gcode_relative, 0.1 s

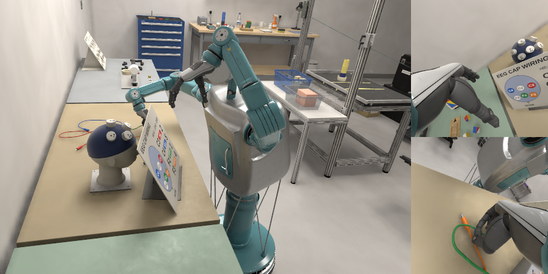R 363 -427 18, 0 0 -100, -57 82 0, 0, tips 18 38 107, 19 51 108, 7 44 68. L 428 194 435, 0 0 -100, -100 0 0, 96, tips 15 12 123, 21 -106 124, 4 -106 125. Base. Camera 835 1075 793, -43 -79 -45, -89 44 8

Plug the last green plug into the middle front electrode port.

T1 G91 G1 X-1.7 Y-13.4 Z-0.6 A0.1 B0.0 C0.4 S0.0
